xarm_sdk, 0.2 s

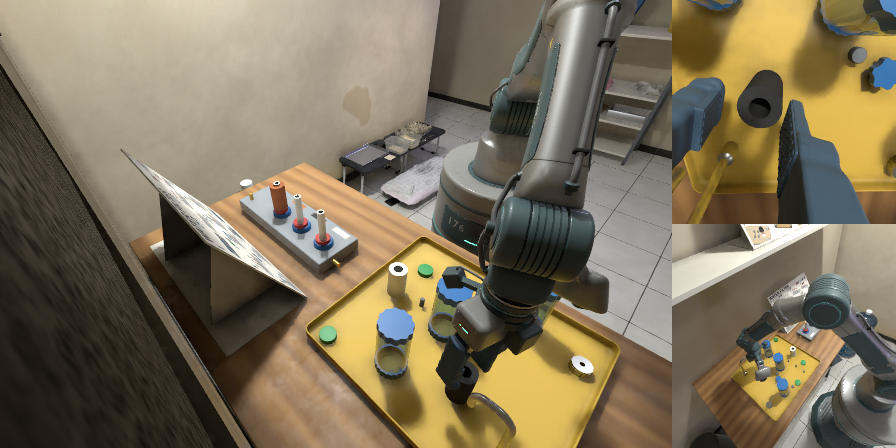R 549 258 89, 0 -1 -100, -97 26 0, 47. Base. Camera 857 328 569, -47 -61 -64, -77 63 -4
arm.set_servo_cartesian([549.4, 258.4, 89.2, -179.8, -0.3, -105.0])
arm.set_gripper_position(444)
base.move(0.0, 0.0, 0.0)

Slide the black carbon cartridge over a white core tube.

arm.set_servo_cartesian([550.1, 258.3, 63.7, -179.6, -0.1, -105.0])
